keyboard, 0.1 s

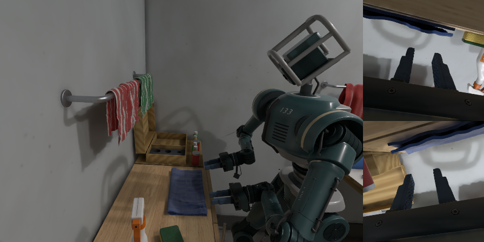R 146 522 935, -96 27 0, -1 -2 -100, 33. L 146 537 704, -99 16 1, -1 0 -100, 30. Base. Camera 585, 1 30 95, 100 -3 0

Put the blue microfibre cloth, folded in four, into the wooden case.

R> a2 r7 s3 l2 z2
